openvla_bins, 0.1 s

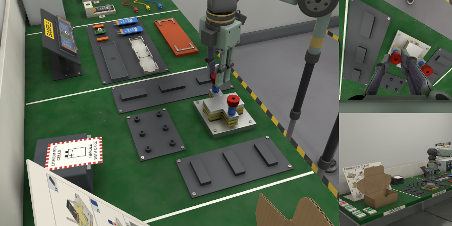R 119 -98 863, 3 76 65, 67 46 -58, 27. Base. Camera 589, -3 -76 -65

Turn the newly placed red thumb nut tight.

128 128 128 129 161 156 38 128 128 128
